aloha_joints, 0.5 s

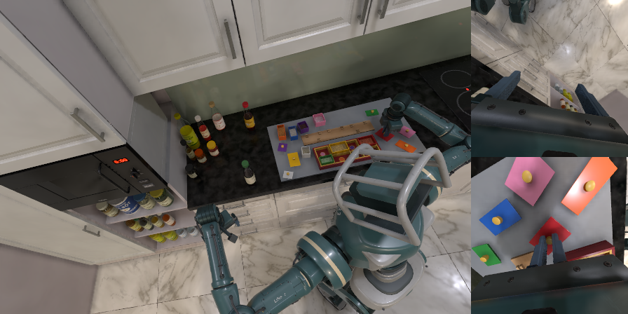R joints -39 72 54 117 83 -107 -40, 293 -484 41, 0 0 -100, -80 60 0, 12. L joints 5 111 14 108 117 -101 23, 336 421 205, 0 0 -100, 0 100 0, 110. Torso joints 269. Base. Camera -18 378 1118, 55 -17 -82, -57 -80 -21
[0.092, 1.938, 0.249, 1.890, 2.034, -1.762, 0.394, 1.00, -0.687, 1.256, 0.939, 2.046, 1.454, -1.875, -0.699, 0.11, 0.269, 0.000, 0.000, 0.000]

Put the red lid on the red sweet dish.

[0.092, 1.937, 0.249, 1.890, 2.034, -1.762, 0.394, 1.00, -0.605, 1.367, 0.993, 2.061, 1.602, -1.977, -1.024, 0.00, 0.269, 0.000, 0.000, 0.000]
